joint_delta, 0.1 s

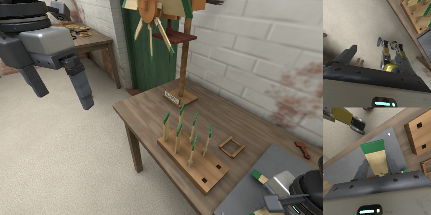R joints 104 54 -126 133 -97 62 -53, 298 -182 119, -4 9 -100, 76 65 3, 50. L joints 5 119 23 127 -50 92 -137, 278 293 377, 0 0 -100, 0 -100 0, 110. Torso joints 457. Base. Camera 121 29 541, 73 26 -63, 34 -94 0

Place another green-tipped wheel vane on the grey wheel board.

R451465501516436638485490 B500500500
